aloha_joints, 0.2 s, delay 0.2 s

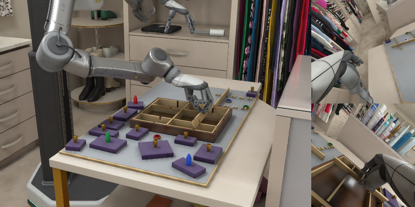R joints -9 47 -23 105 -13 -44 68, 527 -470 68, 27 -12 -96, 92 -27 29, 0, tips 18 44 133, 25 60 134, 5 58 132, -11 43 71. L joints 33 35 -58 140 12 -110 76, 476 105 242, 0 0 -100, -100 0 0, 104, tips 9 10 133, 25 -112 135, 6 -113 135, -11 -113 131. Torso joints 784. Base. Camera 367 -1716 563, 0 94 -35, 100 0 0
[0.577, 0.616, -1.017, 2.452, 0.215, -1.917, 1.334, 1.00, 0.009, 0.010, 0.133, 0.025, -0.112, 0.135, 0.006, -0.113, 0.135, -0.011, -0.113, 0.131, -0.158, 0.825, -0.394, 1.836, -0.221, -0.775, 1.190, 0.00, 0.018, 0.044, 0.133, 0.025, 0.060, 0.134, 0.005, 0.058, 0.132, -0.011, 0.043, 0.071, 0.784, 0.000, 0.000, 0.000]

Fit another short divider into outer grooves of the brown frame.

[0.576, 0.617, -1.017, 2.452, 0.216, -1.916, 1.333, 1.00, 0.009, 0.010, 0.133, 0.025, -0.112, 0.135, 0.006, -0.113, 0.135, -0.011, -0.113, 0.131, -0.160, 0.824, -0.391, 1.831, -0.208, -0.759, 1.194, 0.00, 0.023, 0.070, 0.120, 0.023, 0.047, 0.128, 0.005, 0.047, 0.125, -0.011, 0.043, 0.071, 0.784, 0.000, 0.000, 0.000]
